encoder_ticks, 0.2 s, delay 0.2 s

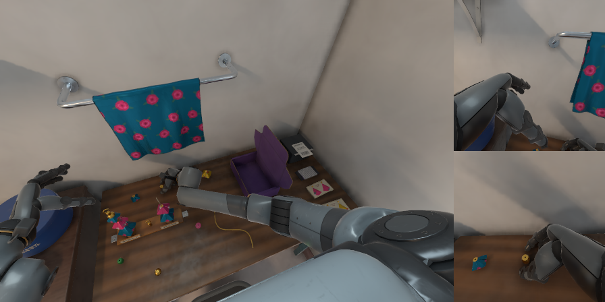R joints 31 10 -57 64 12 -31 93, 604 99 794, -1 66 -75, 97 -18 -18, 21, tips 17 20 124, 26 71 125, 6 44 75, -13 40 67. L joints -29 43 -3 139 5 -31 82, 489 267 1076, 57 -54 -62, -81 -48 -32, 96, tips 17 13 122, 29 -106 123, 6 -107 125, -18 -107 121. Torso joints 740. Base. Camera 124 -26 1493, 62 -22 -75, -33 -94 0
2402,2165,1398,2779,2182,1690,3108,21,17,20,124,26,71,125,6,44,75,-13,40,67,1719,2534,2013,3635,2107,1690,2979,96,17,13,122,29,-106,123,6,-107,125,-18,-107,121,740,0,0,2048

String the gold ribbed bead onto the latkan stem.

2402,2158,1398,2764,2178,1698,3109,21,17,20,124,26,72,125,6,44,74,-13,40,67,1720,2534,2013,3634,2109,1690,2979,96,17,13,122,29,-106,124,6,-107,125,-18,-107,121,740,0,0,2048
